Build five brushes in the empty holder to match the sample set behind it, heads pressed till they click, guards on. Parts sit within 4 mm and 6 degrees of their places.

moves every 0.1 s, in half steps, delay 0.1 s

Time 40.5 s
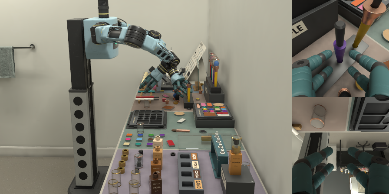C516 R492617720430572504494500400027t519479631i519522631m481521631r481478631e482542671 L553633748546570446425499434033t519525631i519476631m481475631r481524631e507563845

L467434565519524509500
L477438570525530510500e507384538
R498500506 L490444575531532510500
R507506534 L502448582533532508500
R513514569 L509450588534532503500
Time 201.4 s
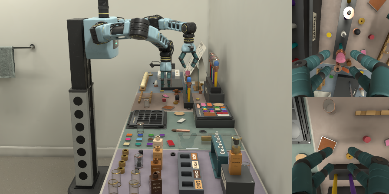C516 R523617738500600500507500600027t518478631i519522631m481522631r481479631e487533677 L559592770501600500400501496037t519526631i519474631m481473631r481526631e510535830

L488448529504548500500
L487458535504548498500
L485468537504548498500
R500500504 L485474539502548498500e497482542
R513510519500504500500 L485478539502548498500
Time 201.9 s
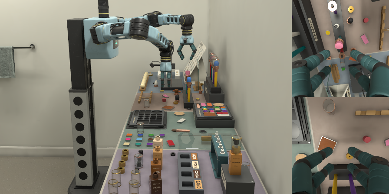C516 R523617738500600500507500600027t518478631i519522631m481522631r481479631e486533677 L557584776503600502404502528037t519526631i519474631m481473631r481526631e510531836

R531522538500506500500 L485482541502548498500
R548534557500510500500 L485484541502548498500
R561540568500510498500 L485486543502548500500
R566546573500512498500e546534585 L485484541500546500500
R564548571500512496500e543538591 L485484541500546500500
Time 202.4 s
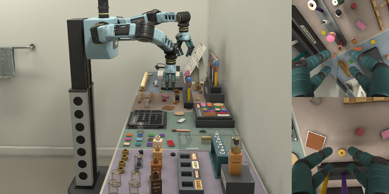C516 R532623747499600500513500599028t518478631i519522631m481522631r481479631e493537686 L554580785505600502421503561037t519526631i519474631m481473631r481526631e509529847

R551546560500512498500 L485482539500546498500
R537542545500510498500 L485480539500548500500
R520528527 L483478537500548500500e489492537
R509514511 L483476535500548502500
L484472533500548502500
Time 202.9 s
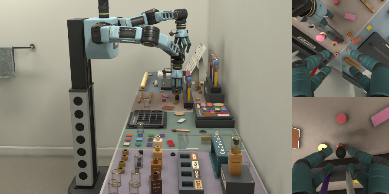C516 R541632758499600500520501598028t518478631i519522631m481522631r481479631e500544702 L552576793506600499447504585037t519526631i519474631m481473631r481526631e506528857

R498500500 L484466533500548502500
L482460533502548504500
L483454535502546504500
L481442536502548504500
L480434534502546506500
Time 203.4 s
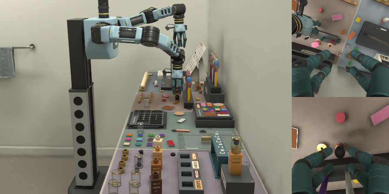C516 R541632758500600500520500598028t518478631i519522631m481522631r481479631e500545702 L548568801504600498480503598037t519526631i519474631m481473631r481526631e504526863

L480428532504542506500
L482430525504534506500e492470499
L487450517504522504500
hold
hold
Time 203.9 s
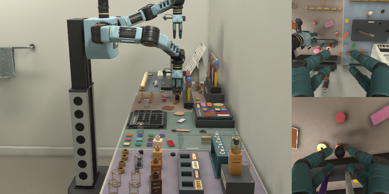C516 R541632758500600500520500598028t518478631i519522631m481522631r481479631e500545702 L545554807500600500507500600037t519526631i519474631m481473631r481526631e501521866

hold
hold
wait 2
L496500496
hold
hold
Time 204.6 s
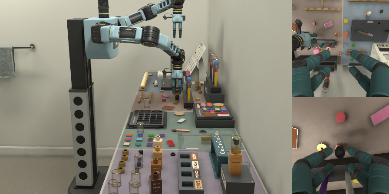C516 R541632758500600500520500598028t518478631i519522631m481522631r481479631e500545702 L545555807500600500507500600037t519526631i519474631m481473631r481526631e501521866

hold
L496498500
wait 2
R498516498
R498534496
R498550496
R500554496
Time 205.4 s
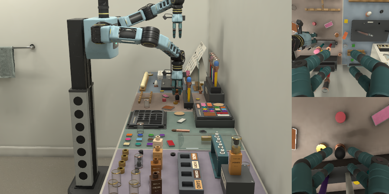C516 R541635758500600500520500598028t518478631i519522631m481522631r481479631e500546703 L545554807500600500507500600037t519526631i519474631m481473631r481526631e501521866

R498552498
R498544498
R498528500
hold
hold
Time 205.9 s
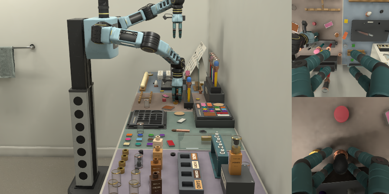C516 R541645757499600500520500598028t518478631i519522631m481522631r481479631e500553705 L545555807500600500507500600037t519526631i519474631m481473631r481526631e501521866

Rt500506500i500495500m500495500r500505500
hold
Rt500506500i500495500r500505500
Rt500506500i500495500m500495500r500505500
Rt500506500i500495500m500495500r500505500
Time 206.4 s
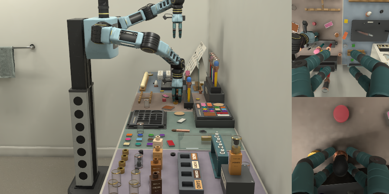C516 R541646758500600500520500598018t518483631i519518631m481518631r481483631e500553705 L545555807500600500507500600037t519526631i519474631m481473631r481526631e501521866

Rt500506500i500495500m500495500r500505500
Rt500506500i500495500m500495500r500505500
Rt500506500i500495500m500495500r500505500
Rt500506500i500495500m500495500r500505500
Ri500495500m500495500r500505500
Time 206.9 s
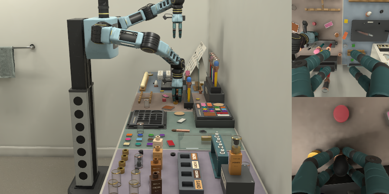C516 R541646758500600500520500598003t518492632i519511631m481511631r481489631e500553705 L545555807500600500507500600037t519526631i519474631m481473631r481526631e501521866

Ri500495500m500501500r500505500
Rt500503499i500497499m500497499r500503499
Rt500506496i500493496m500492496r500507496
R498500498t500509495i500488494m500487494r500511494
hold
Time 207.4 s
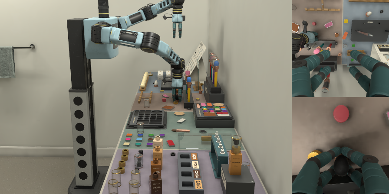C516 R541646757500600500520500598000t519496631i519508631m481509631r481494631e500553705 L545555807500600500507500600037t519526631i519474631m481473631r481526631e501521866

hold
hold
hold
R498472500500502498500e502480496
R496444500500506498500e501464486
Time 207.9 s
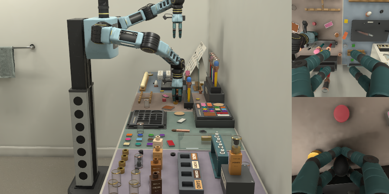C516 R541646757500600500520500598000t519496631i519508631m481508630r481495630e500552705 L545555807500600500507500600037t519526631i519474631m481473631r481526631e501521866

R490418503500518500500e501446482
R480408505502532500500
R473406508500540500500
R467410511500544500500
R465418513500546500500
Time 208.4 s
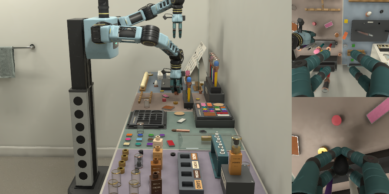C516 R539630758501600500535499594000t519496631i519508631m481508630r481495630e500542701 L545554807500600500507500600037t519526631i519474631m481473631r481526631e501521866

R465426515500546500500
R467432514500546502500
R469436516500546502500e494462496
R473438514500544502500e494462500
R475440514500544502500
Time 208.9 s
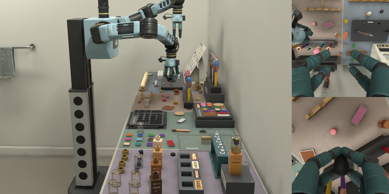C516 R532614761501600500564499577000t519496631i519508631m481508630r481495630e498533697 L545555807500600500507500600037t519526631i519474631m481473631r481526631e501521866

R475438514500544502500
R475438514502544500500
R477442512500540500500
R481448511500534500500
R486466507
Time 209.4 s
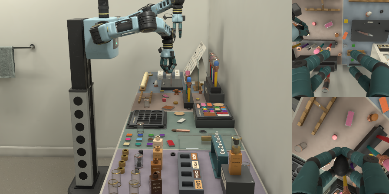C516 R527600765501600500587499550000t519496631i519508631m481508630r481495630e496524697 L545554807500600500507500600037t519526631i519474631m481473631r481526631e501521865

R492482503
R496494500
hold
hold
B502504500
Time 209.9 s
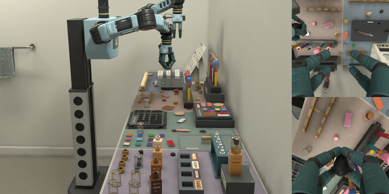C516 R526597765500600500590500544000t519496631i519508631m481508630r481495630e496523697 L545555807500600500507500600037t519526631i519474631m481473631r481526631e501521865

B508515500
B515528501
B520536501
B521537501
B517530501
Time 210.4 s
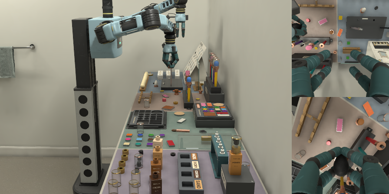C516 R535597780500600500590500544000t519496631i519508631m481508630r481495630e505524711 L554555821499600500507500600037t519526631i519474631m481473631r481526631e510521879

B509516500
B507505500
B515503500
B525507500
B531510500
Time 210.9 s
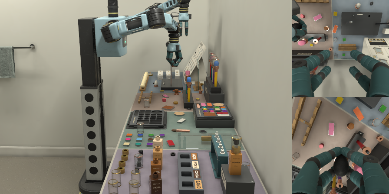C516 R539596783501600501590498544000t519496631i519508631m481508630r481495630e510523715 L558553823501600501507499600037t519526631i519474631m481473631r481526631e515521884

B528510500
B518506500
hold
hold
R481492489502502498500
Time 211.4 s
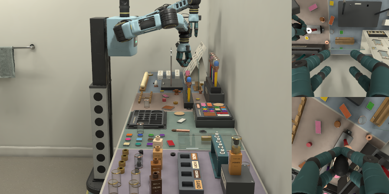C516 R553597788500600500590500544000t519496631i519508631m481508630r481495630e522523718 L572555829499600500507500600037t519526631i519474631m481473631r481526631e527521887

hold
hold
hold
hold
hold
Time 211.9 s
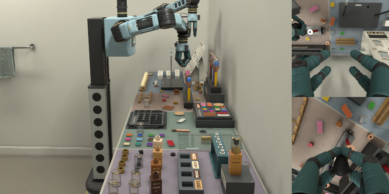C516 R552597787500600500590500544000t519496631i519508631m481508630r481495630e521524718 L571555828499600500507500600037t519526631i519474631m481473631r481526631e526521886

hold
hold
hold
hold
R534506502
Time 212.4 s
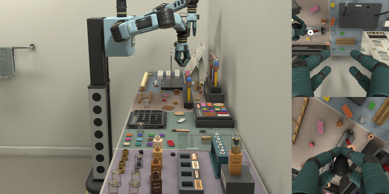C516 R551597787500600500590500544000t519496631i519508631m481508630r481495630e521524718 L570554828500600500507500600037t519526631i519474631m481473631r481526631e526521887

R564512501500498500500
R582524496
R578530492
R551524490
hold
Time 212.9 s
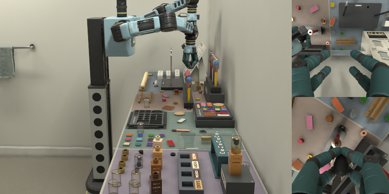C516 R565601786499600500590501544000t519496631i519508631m481508630r481495630e524528723 L570555828500600500507500600037t519526631i519474631m481473631r481526631e526521887

hold
hold
hold
R500500500
hold
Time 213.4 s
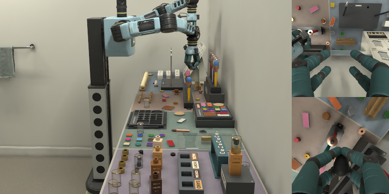C516 R567602786500600500590500544000t519496631i519508631m481508630r481495630e525530723 L570554828500600500507500600037t519526631i519474631m481473631r481526631e526521887

hold
R476508508t500513493i500482490m500482491r500516491
R457516515t500519489i500472483m500473484r500525484e500494504
R453524515498500500500t499520488i500471481m500472482r500526482e500498504
R463526513
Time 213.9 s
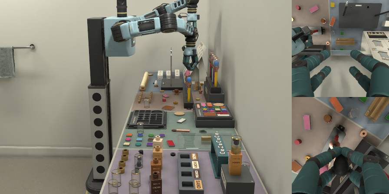C516 R563604787500600500590500544000t520497630i519508631m481506630r481495630e525530723 L570555828500600500507500600037t519526631i519474631m481473631r481526631e526521887

R478526508
R488524503
R494522498
R496520498
R498520498
